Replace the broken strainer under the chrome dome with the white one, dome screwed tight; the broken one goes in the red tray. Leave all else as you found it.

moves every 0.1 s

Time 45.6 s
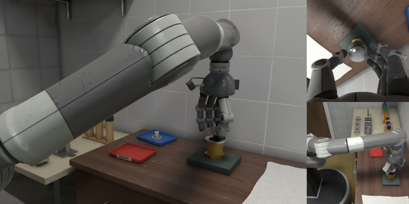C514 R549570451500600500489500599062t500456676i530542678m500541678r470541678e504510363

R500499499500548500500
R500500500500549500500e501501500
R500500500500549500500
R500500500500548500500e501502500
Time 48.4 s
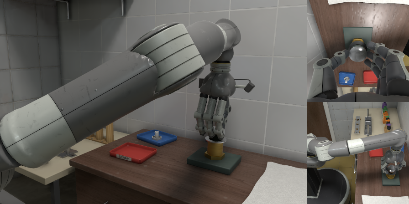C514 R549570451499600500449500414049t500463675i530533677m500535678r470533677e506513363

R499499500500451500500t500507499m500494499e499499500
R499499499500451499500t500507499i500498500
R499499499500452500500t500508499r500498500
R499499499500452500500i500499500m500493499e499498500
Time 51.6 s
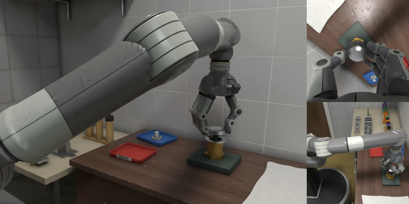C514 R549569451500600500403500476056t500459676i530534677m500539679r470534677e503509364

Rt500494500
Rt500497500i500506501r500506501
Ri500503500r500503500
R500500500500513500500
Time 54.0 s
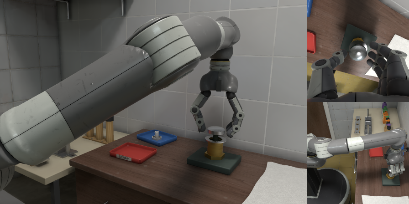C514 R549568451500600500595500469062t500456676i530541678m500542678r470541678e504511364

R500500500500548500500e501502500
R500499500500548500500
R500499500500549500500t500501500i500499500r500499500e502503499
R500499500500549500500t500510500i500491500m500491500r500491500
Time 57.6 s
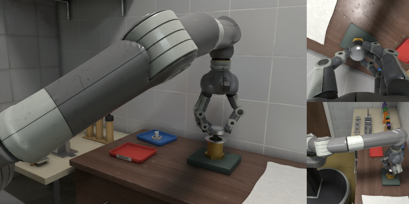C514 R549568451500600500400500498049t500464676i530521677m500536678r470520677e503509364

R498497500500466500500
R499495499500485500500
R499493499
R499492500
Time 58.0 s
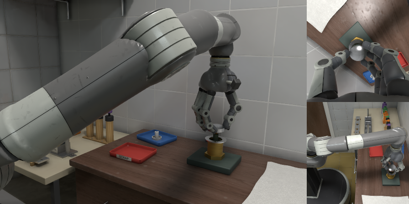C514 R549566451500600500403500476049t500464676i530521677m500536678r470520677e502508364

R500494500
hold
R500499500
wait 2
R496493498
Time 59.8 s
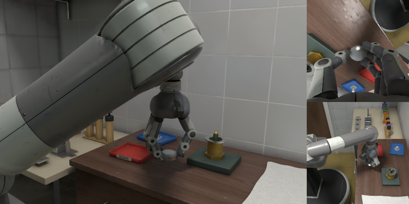C514 R511584433500600500401500483049t500465676i530521677m500536678r470520677e501507335

R499525500500500500500e508512500
R500518500
R500514500
R500510500
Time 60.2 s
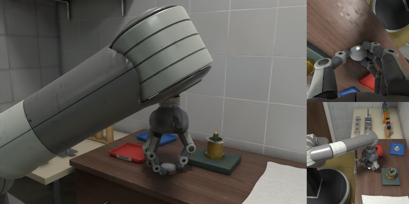C514 R511593433500600500401500484049t500465676i530521677m500536678r470520677e504511336

R500504500
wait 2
R500500500t500507498i500499500m500493499r500499500
R500499500t500502500i500499500m500498500
Rt500499500i500501500m500501500r500501500
R500499500t500498500i500502500m500502500r500502500
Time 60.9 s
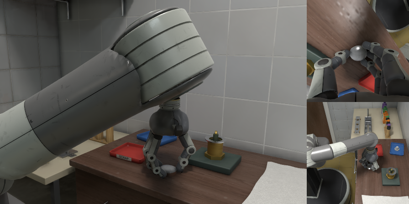C514 R511594433500600500401500483050t500464676i530521678m500537678r470521677e504511336

Rt500497500i500504500m500503500r500504500
R500499500t500495500i500506500m500504500r500506500
Rt500492500i500518500m500509500r500518501
Rt500495500m500506500
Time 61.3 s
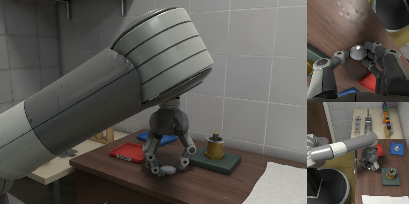C514 R511594433500600500401500483059t500459676i530528678m500542678r470528677e504511336

Rm500501500r500513501
R500490500m500497500
R500477500t500502500i500499500m500498500r500498500
R500467500t500510500i500489501m500491500r500489500e491487499
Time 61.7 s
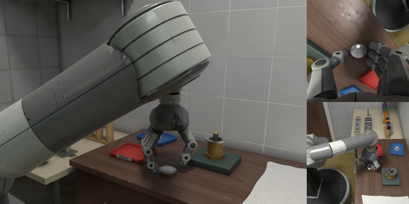C514 R511589433500600500401500483063t500457676i530540678m500543678r470540678e502508335

R501462501t500512500m500488500r500488500e490486500
R505460503t500512500i500488500m500488500r500488500e489483504
R509460505t500507500i500494500m500487500r500495500e489483508
R517464508t500506500i500494500m500494500r500495500e492486513
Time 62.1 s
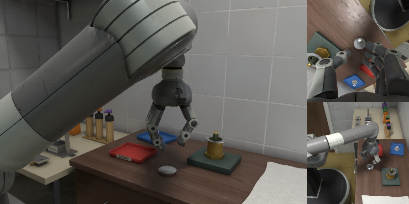C514 R513571434500600500401500484038t500469676i530528678m500530678r470527678e497502337

R525468512t500505500i500496500m500494500e495489519
R533475516t500504499i500497499m500498499r500497499e499494526
R540483519t500501500i500499500m500498500r500499500e503500531
R545491520t500501500m500498500e506505534
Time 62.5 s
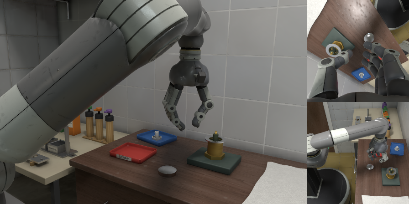C514 R527560441499600500401499483029t500473676i530524678m500525678r470524678e497499348

R545497520e508510536
R540500519e508512534
R534501516
R524504511
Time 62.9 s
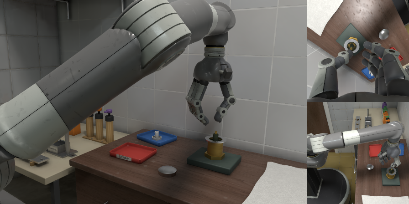C514 R545559449499600500401499483027t500473676i530524678m500524678r470524678e500504363

R514509506
R507508503
hold
R500500500
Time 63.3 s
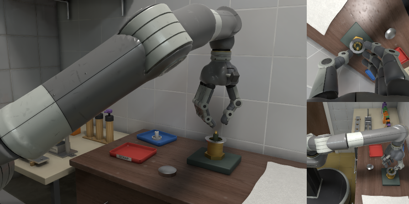C514 R549561451500600500401500483027t500474676i530524678m500524678r470524678e501506366

hold
R500501500
R500506500
R500514500
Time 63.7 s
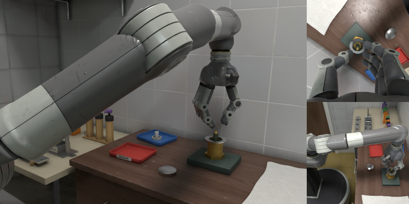C514 R549562451500600500401500483027t500474676i530524678m500524678r470524678e501506365

R500519500
R500520500e507510495
R499518500e507510495
R500515500
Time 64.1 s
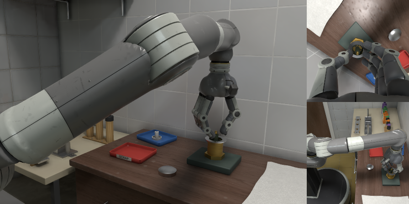C514 R549571451500600500401500483027t500474676i530524678m500524678r470524678e504510364

R500509500
hold
hold
Rt500502500i500498500m500498500r500498500
Rt500505500i500494500m500495500r500495500
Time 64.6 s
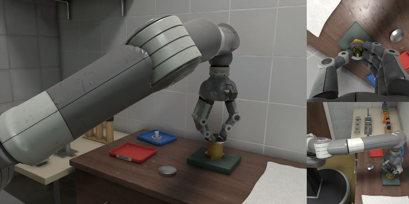C514 R549573451500600500401500483026t500474676i530524678m500523678r470524678e504511363

hold
Rt500505500i500494500m500495500r500495500
Rt500505500i500493499m500495500r500495500
Rt500505500m500495500r500495500
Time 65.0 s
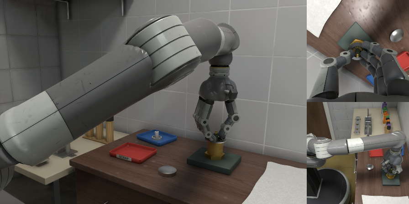C514 R549573451500600500401500484015t500479676i530520679m500517678r470518678e504511363

Rt500501500i500497499m500499500r500499500
Rt500503499i500495498m500498499r500499499
Rt500505498i500493498m500497499r500499499
Rr500498499
Rt500505498i500493498m500496499
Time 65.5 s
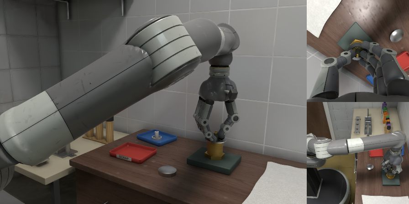C514 R549573451500600500401500484012t500481675i530519679m500516678r470515677e504511363

hold
hold
R500487501
R500473501
R498463501t500503499
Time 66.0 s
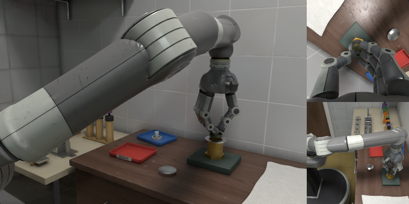C514 R549565451500600500401500483012t500482675i530514677m500517679r470515677e502508364

R494463501t500501500i500501500m500497499e489486507
R477475506i500501500r500501500e492488500
R460490510e493489493
R452498511e493490492
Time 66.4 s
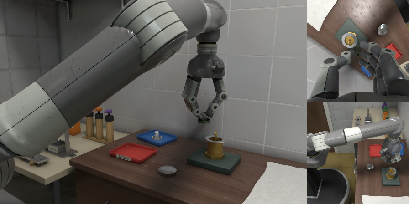C514 R536556454500600500401500483013t500481676i530514677m500517679r470515677e498502364

R450500511e493491493
R451500511e494492496
R450499512t500503499i500499500r500499500e495494499
R450500512m500496498e496495501
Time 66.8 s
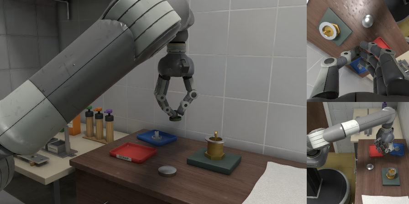C514 R514556459501600500401501484013t500481675i530514677m500517679r470515677e495498362

R450500511t500504499e496495503
R450500511m500495498r500499500e495496506
R451501512t500504499r500499500e496497508
R453505512t500504499i500499500e498499510
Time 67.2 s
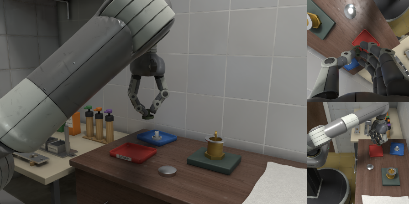C514 R492557464501600500401501484012t500482675i530514677m500517678r470514677e493496365

R457513510r500499500e501503510
R472529506e508512507
R489542502m500494498r500499500e515518503
R499543500e516520501
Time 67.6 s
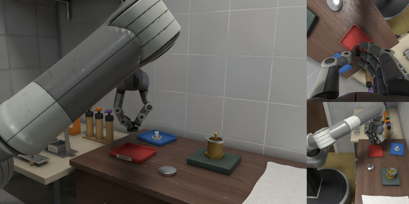C514 R482571466500600499401500484012t500482675i530513677m500517678r470513677e496500368

R500536500e513517501
R500526500e509513501
R501517500
R500509500
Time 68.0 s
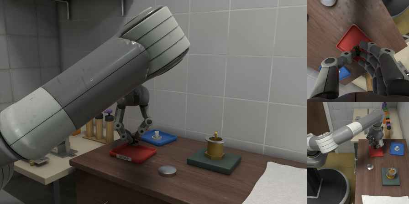C514 R482581466500600500401500484012t500482675i530513677m500517678r470513677e500506369

Rt500502499i500501500m500495498r500501500
Rt500501500m500495499
hold
R500501499
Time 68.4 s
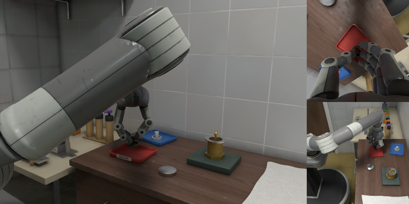C514 R482582466500600500401500483012t500481676i530514677m500516679r470514677e500506369

R500508499
R501516500
R500517501
R500514500m500497499
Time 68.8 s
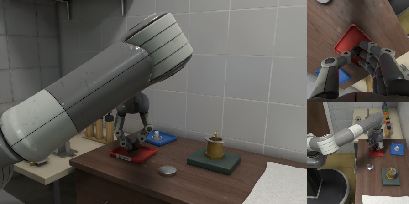C514 R482588466500600500401500483012t500481676i530514677m500516679r470514677e502508370

R500508500t500501500m500499500
Rt500499500i500501500m500501500r500501500
Rt500498500i500503500m500502500r500503500
Rt500496500i500504500m500503500r500504500
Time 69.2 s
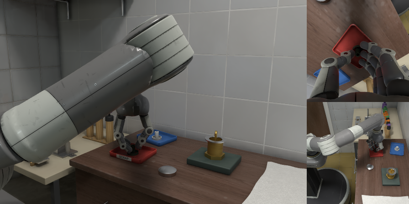C514 R482589466500600500401500483015t500479676i530515677m500518679r470515677e502509370

Rt500495500i500505500m500504500r500505500
Rt500495500i500507501m500506500r500507501
Ri500506501
Ri500505500m500503499
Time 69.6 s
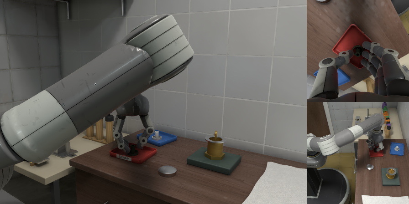C514 R482589466500600500401500483026t500475676i530522678m500523679r470522678e502509370

Ri500503500r500503500
hold
Rr500501500
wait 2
R500488500e499497498
R501475501e495492498
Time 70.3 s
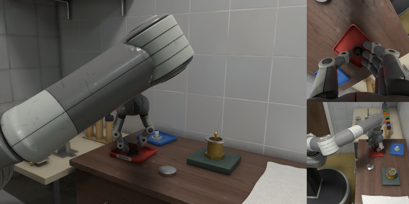C514 R482587466500600500401500484027t500474676i530524678m500524678r470524678e502509370

R504470509e491489505
R509473518e490491515
R515483530500501500500e492498527
R520494539e493505536
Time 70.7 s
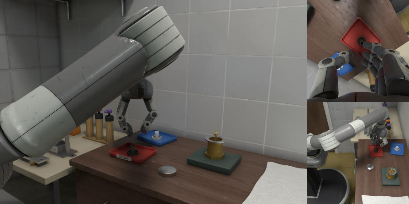C514 R486576474500600500401500484027t500474676i530524678m500524678r470524678e498506376

R522500543500501500500e492510541
R522501543e491512541
R521500541e489513541
R520501540501501499500e487514540
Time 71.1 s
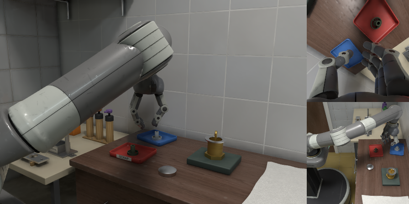C514 R495576492499600499401499485027t500474676i530524678m500524678r470524678e494511394

R518501535e486514536
R514502528e487513530
R509505518e492510519
R505508510e498507509
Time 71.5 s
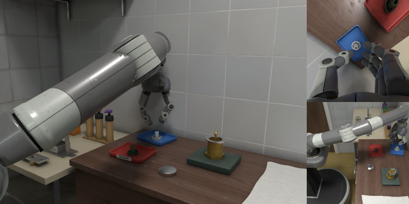C514 R501577505499600500401499486027t500474676i530524678m500524678r470524678e488517408

R503506503e502504502
hold
hold
R500500500
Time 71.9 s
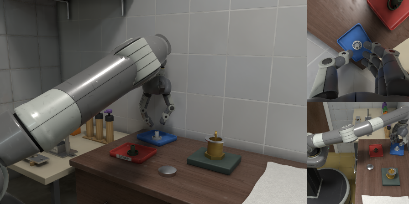C514 R502578506500600500401500486027t500474676i530524678m500524678r470524678e488518408

R500502500
R501508499
R502516498
R501520498
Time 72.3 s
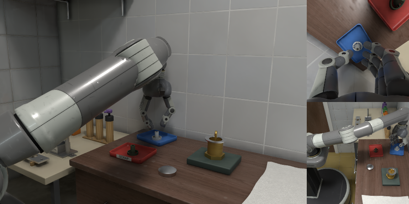C514 R503582505500600500401500486027t500474676i530524678m500524678r470524678e490519407

R500519499
R500515500
R500512500
R500507500
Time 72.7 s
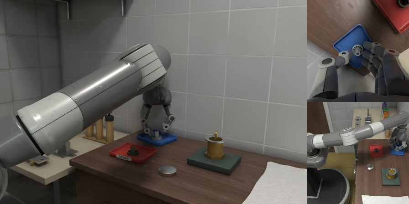C514 R503589505500600500401500486027t500474676i530524678m500524678r470524678e492521407

hold
hold
Rt500505499i500496500m500496500r500496500
Rt500506499i500495500m500495500r500495500
Rt500506500
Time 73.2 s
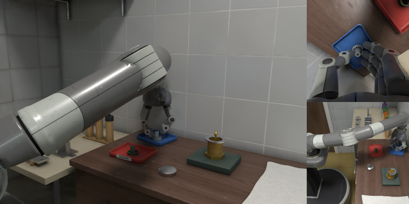C514 R503590505500600500401500486022t500477676i530521678m500521678r470521678e492522407

Rt500505500i500495500m500495500r500495500
Rt500504500i500495500m500495500r500495500
Rt500501500i500500501m500499500r500500501
Rt500503499i500500499m500499500r500500499
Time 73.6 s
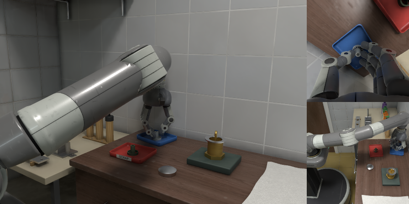C514 R503590505500600500401500486014t500481676i530517678m500518678r470517678e492522407

Rt500505498i500499499m500498499r500500499
hold
Ri500498500m500496499r500498500
hold
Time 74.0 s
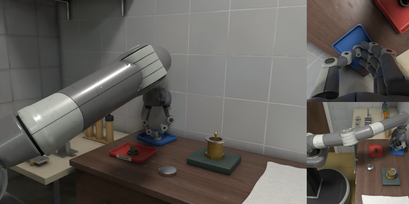C514 R502590505500600500401500486012t500483675i530516677m500518678r470517677e492522407

hold
R500487500
R501473499e494491502
R501464498e491487501
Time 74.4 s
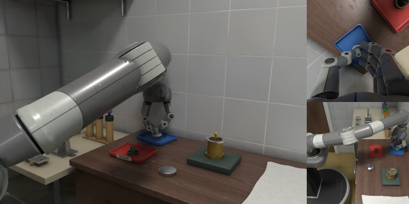C514 R503584505500600500401500486012t500483675i530515677m500518678r470515677e491520407

R504462496e490484500
R507461492e491483498
R511462487e493484494
R517466480m500495498e497484488
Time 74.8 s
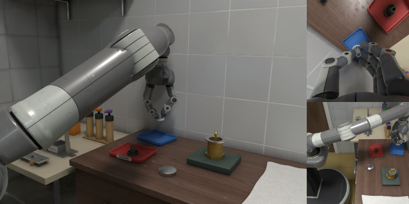C514 R506567502500600501401500486012t500483675i530515677m500518678r470515677e487512405

R522471474e501484483
R527478468499499500500e506486477
R530486464e510489472
R532493462500499500500e513492469
